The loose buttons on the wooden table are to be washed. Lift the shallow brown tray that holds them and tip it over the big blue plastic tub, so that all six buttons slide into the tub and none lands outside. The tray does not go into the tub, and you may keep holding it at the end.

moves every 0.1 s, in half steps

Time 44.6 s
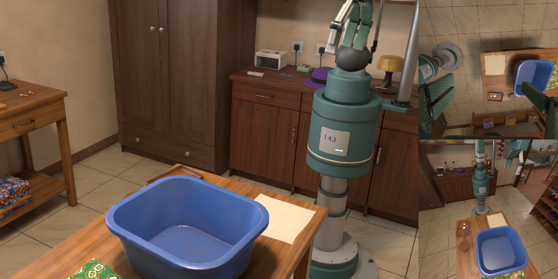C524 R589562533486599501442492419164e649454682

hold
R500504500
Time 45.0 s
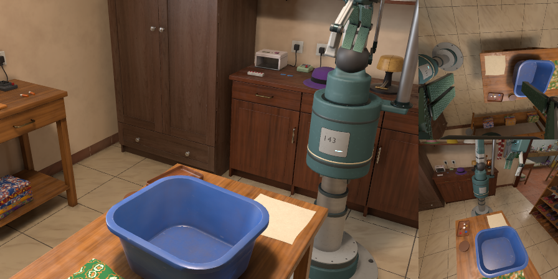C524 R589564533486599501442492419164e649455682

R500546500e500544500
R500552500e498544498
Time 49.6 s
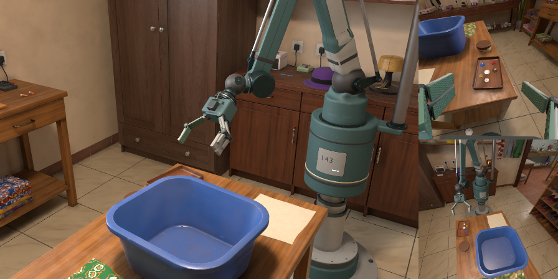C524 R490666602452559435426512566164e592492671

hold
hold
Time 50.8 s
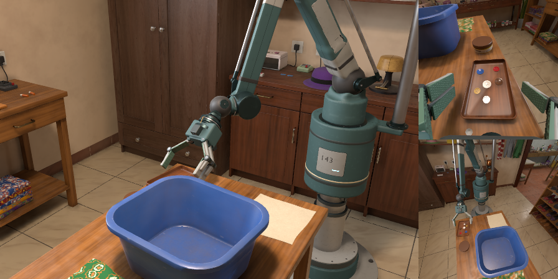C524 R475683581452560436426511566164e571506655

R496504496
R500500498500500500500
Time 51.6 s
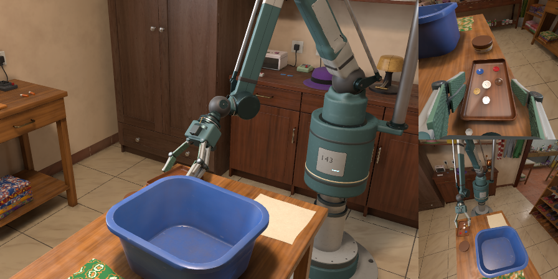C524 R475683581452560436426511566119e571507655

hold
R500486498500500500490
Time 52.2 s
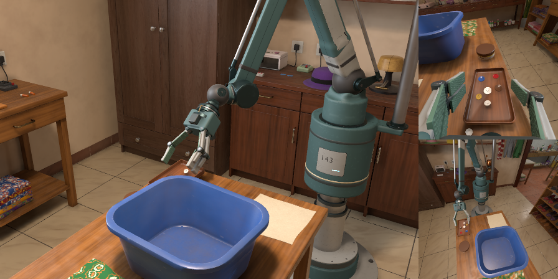C524 R475669580455561435423511563121e581500659

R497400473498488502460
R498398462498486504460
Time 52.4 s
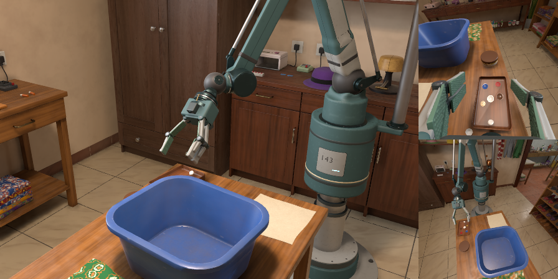C524 R475658576459562433420511559113e590494663

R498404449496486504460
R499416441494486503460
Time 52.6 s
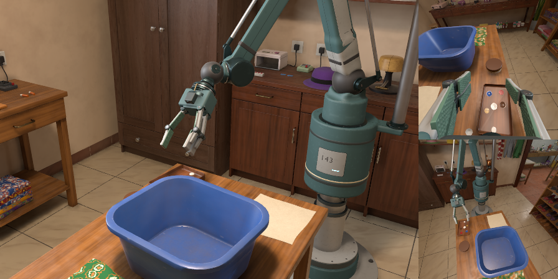C524 R475648571463562431417511555084e598491665

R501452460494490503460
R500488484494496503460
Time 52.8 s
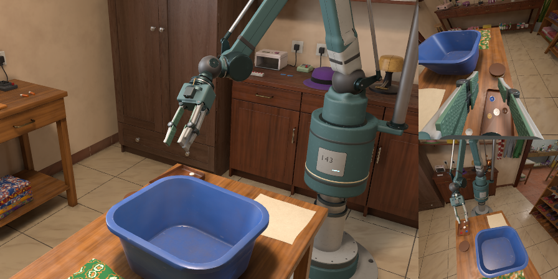C524 R475644567465562430415511552050e601489666

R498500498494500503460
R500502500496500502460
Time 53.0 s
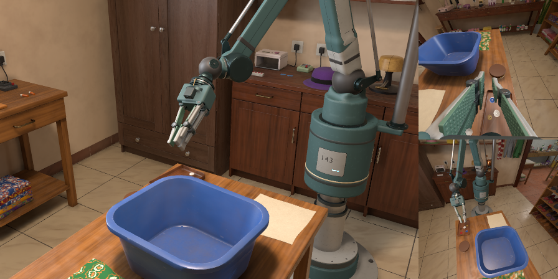C524 R474644567464561429415511552021e600490666

hold
hold
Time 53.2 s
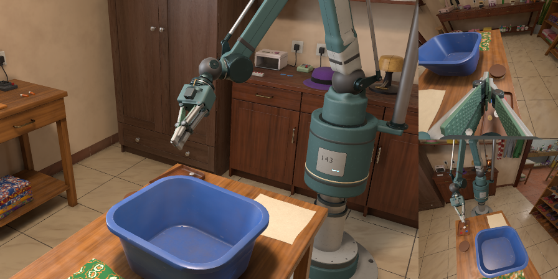C524 R475644567464560428415511552000e600490666

R508512517500502500540
R516528538500504500540
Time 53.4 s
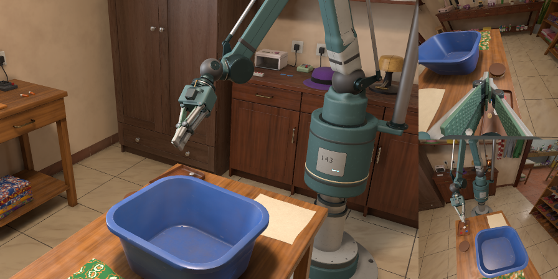C524 R475645568464560429415511552000e600490666

R524538555500508500540
R529546568500510500540
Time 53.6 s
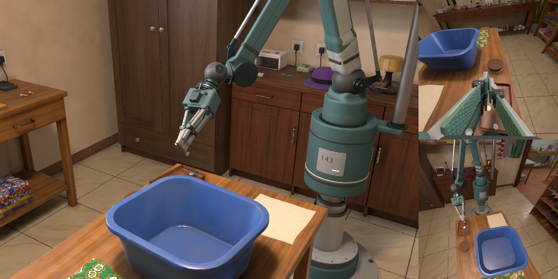C524 R478649574462559429417511554001e599490667

R534552576502510500540
R533558578502510498540
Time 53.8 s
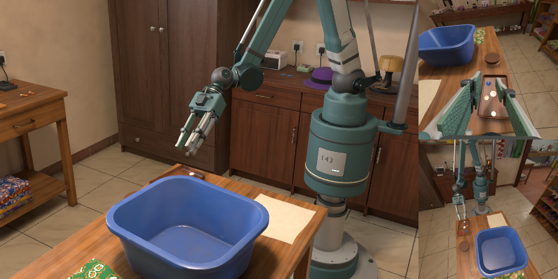C524 R483657585458558431420511558050e597490668

R532556572502510496540
R525552561504508496540
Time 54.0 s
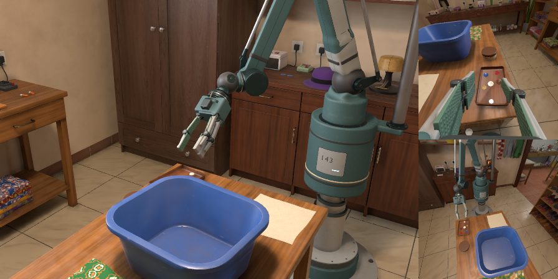C524 R485661591456557431421512561072e593492669

R516544540504506496540
R508532521504504496540
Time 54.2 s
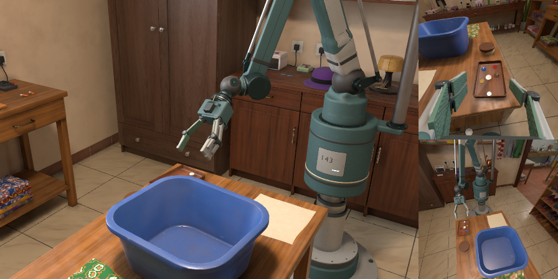C524 R488667596454558433423512563117e589494669

R503516508504502496540
R500504502504500498539
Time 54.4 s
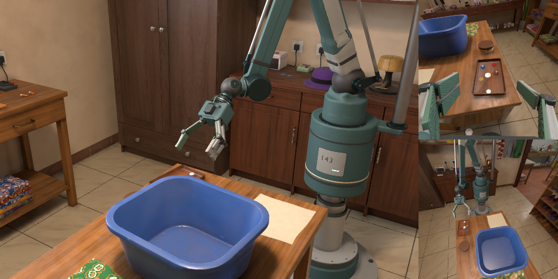C524 R488668597454558433424512563156e588494668

hold
R498500500502500498500
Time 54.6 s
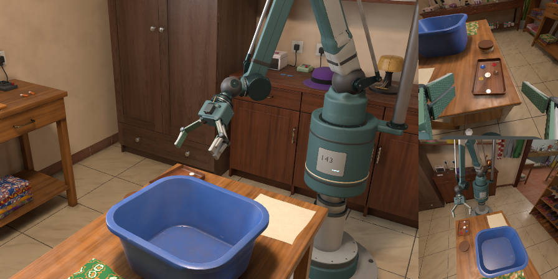C524 R488668597454559434423511563164e588494668

R496504498
R486516482
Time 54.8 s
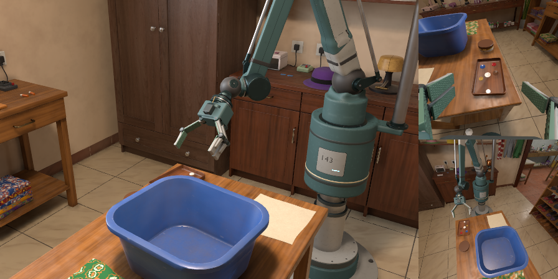C524 R487669596454559434423511563164e588494668

R474530467
R463544454502498498500
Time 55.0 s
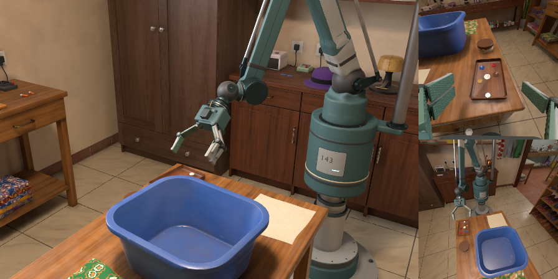C524 R484673592454560434423511563164e584497665

R461550449
R467546454
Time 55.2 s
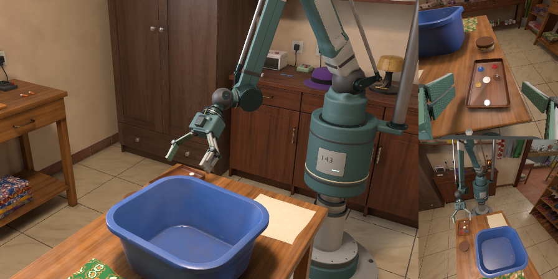C524 R479679586455560434423511563164e577502661

R476536465500498500460
R485524476500498500460
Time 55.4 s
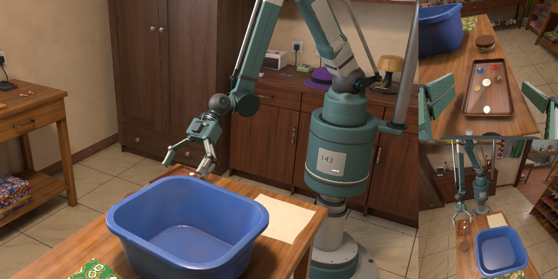C524 R477682583455560434423511562164e572505657

R491514489500500500460
R498504498
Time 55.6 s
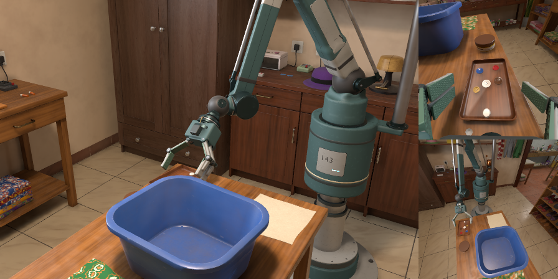C524 R476683582455560434423511562164e570507656

hold
R500500500500500498460
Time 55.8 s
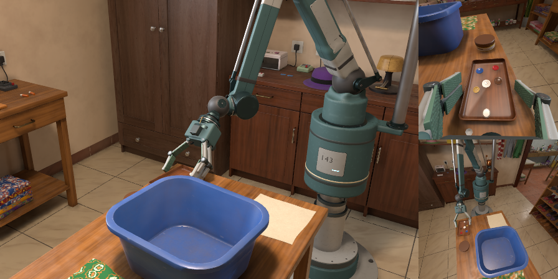C524 R476683582455560434423511562126e570507656

R500500500500500500465
hold
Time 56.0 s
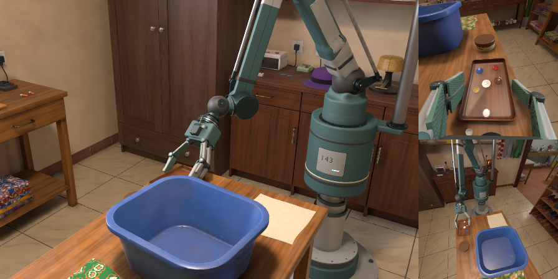C524 R476683582455560434423511562124e570507656

hold
hold
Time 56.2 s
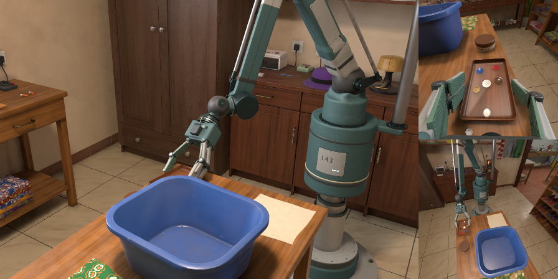C524 R476683582455560434423511562120e570507656

hold
hold
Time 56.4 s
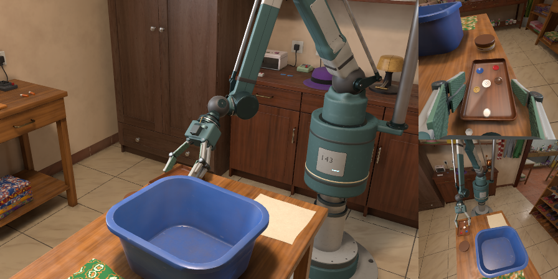C524 R476683582455560434423511562120e570507656

R500486500500500500490
R500470498500500500490
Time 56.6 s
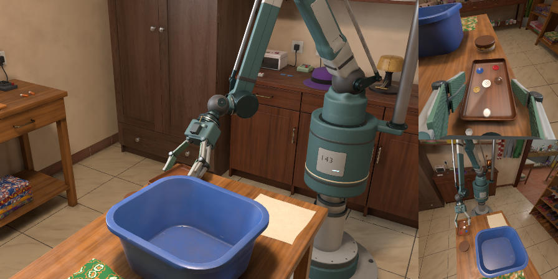C524 R476681582455560434423511562120e571506657

R500448496500498500490
R497430492500494500500
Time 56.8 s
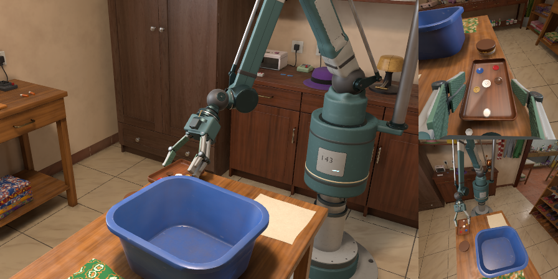C524 R476675581457561434422511561120e576503658

R498408486500492500500
R497400475498490502500
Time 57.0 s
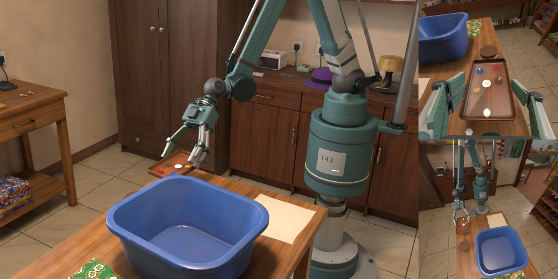C524 R476664579460563433420512559120e585497662

R498398462496488504500
R498402449493488505500
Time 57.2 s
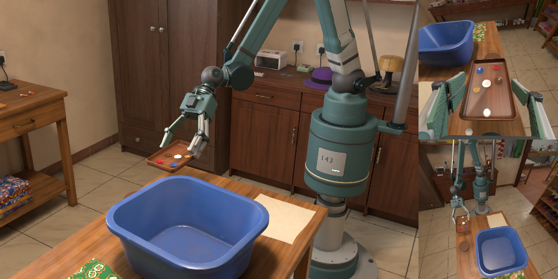C524 R475653575463563432417511555120e594492665

R497410435493486505500
R498422425492486503500
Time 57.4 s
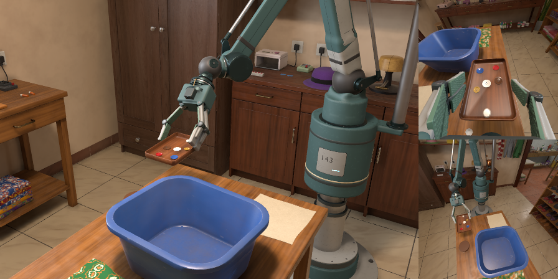C524 R475643567467563430414511550120e600489666

R497440421494488503500
R498456425494488503500
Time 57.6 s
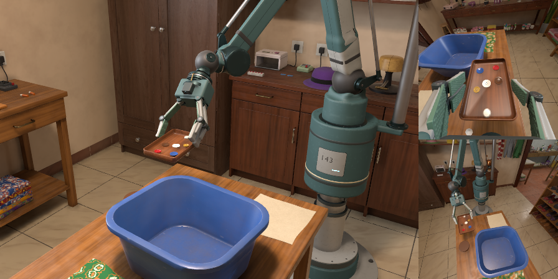C524 R475637559469562428412511547120e603489665

R499474437494490501500
R499486452494492501500
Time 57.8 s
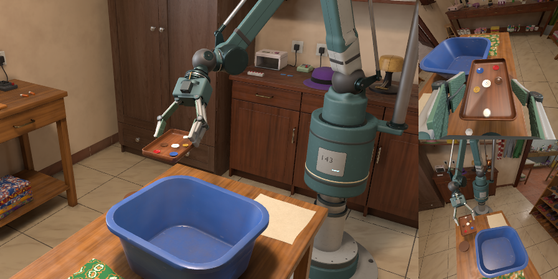C524 R475635553472561426411511543120e602489664

R499494474496496502500
hold
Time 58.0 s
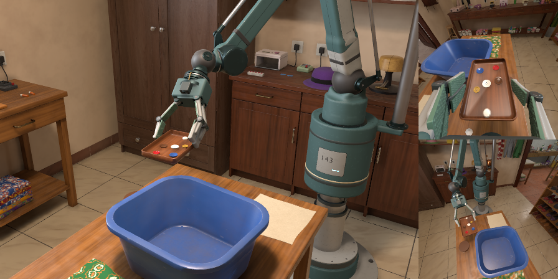C524 R475634551472561425410511542120e601490663

R500500498
hold
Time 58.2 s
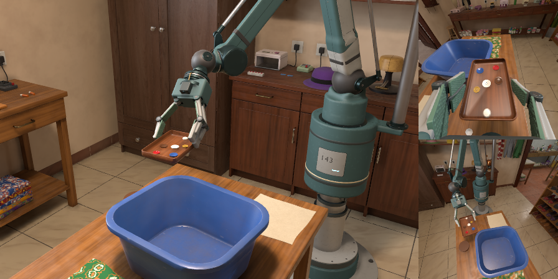C524 R475634551472560425410512542120e601490663

hold
hold
R500500478
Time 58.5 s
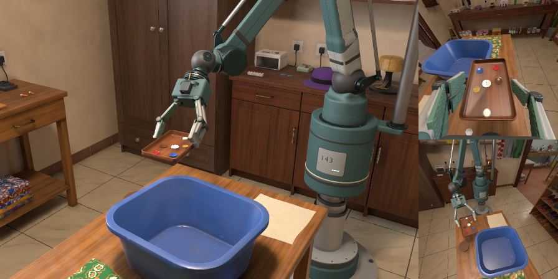C524 R475635551472560425410512542120e601490663

R501500452
R500502426
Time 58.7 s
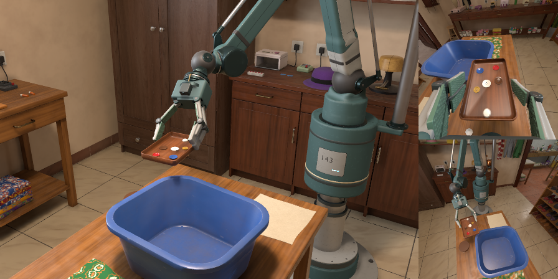C524 R475635545473560425410512542120e600490660

R500498413500500500500
R499494399506498501500
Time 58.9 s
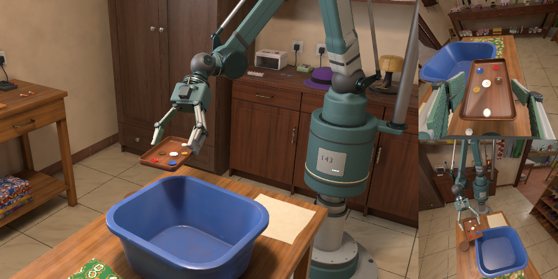C524 R475635536473561426410512542120e599492656

R496486397510494501500
R491478400520490500500
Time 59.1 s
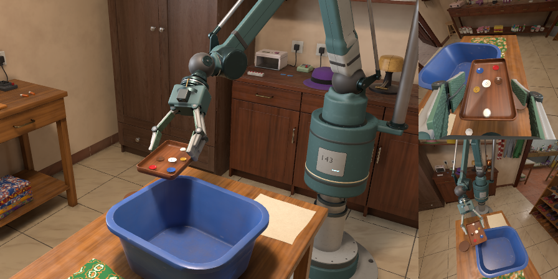C524 R474633524474565428409509541120e598493652

R488470412526488501500
R486468426530486501500
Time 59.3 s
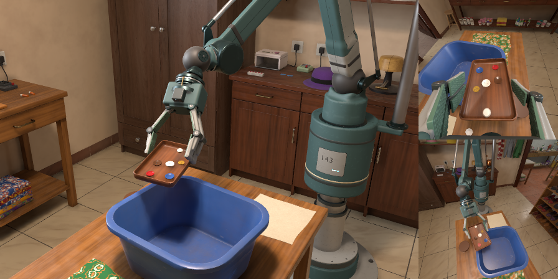C524 R473630514478573435407505537120e597495647

R486466442530486503500
R487468456530486503500
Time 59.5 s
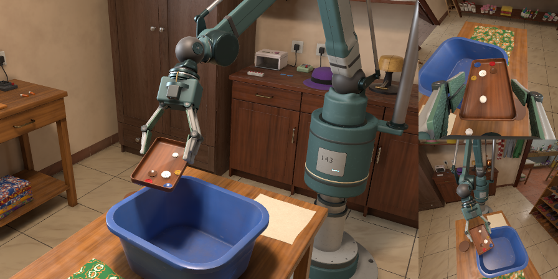C524 R471626507481581444405501532120e596497642

R488470464532486506500
R489472469531486508500
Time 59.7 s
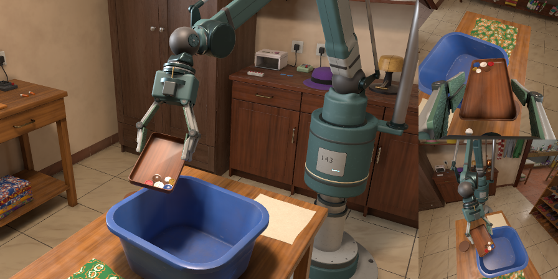C524 R470623504483587454404496526120e594500638

R493474473531486510500
R493476473531484514500
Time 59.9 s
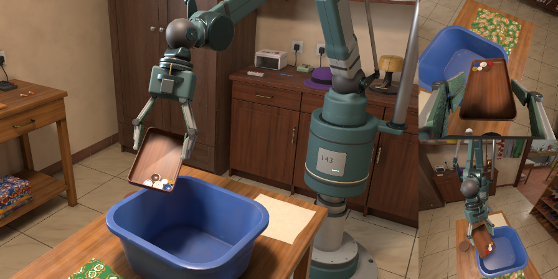C524 R469620501483592464402490520120e593502633

R497480473530484516500
R501482472528486517500
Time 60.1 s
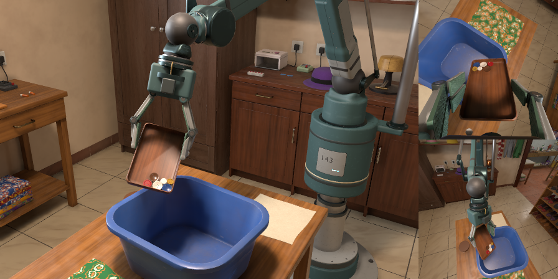C524 R468618498481594472402485513120e592505628

R503482470528484519500
R507484471526484521500
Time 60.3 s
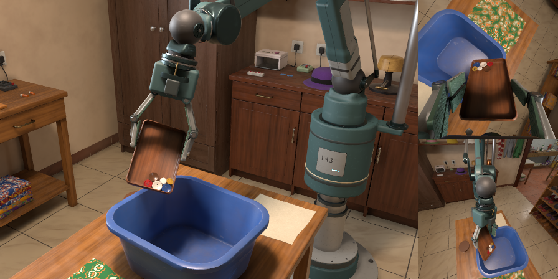C524 R469616495477595481403478505120e592507624

R509488471526484521500
R513490473524482523500
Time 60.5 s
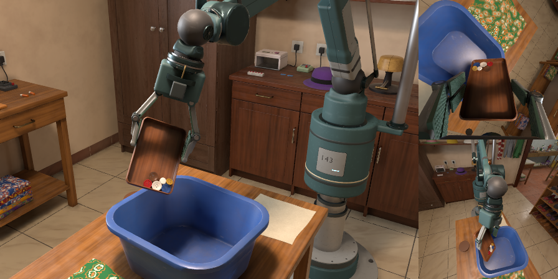C524 R469614492471595489405470497120e594509620

R515492472521480525500
R519490476519480526500
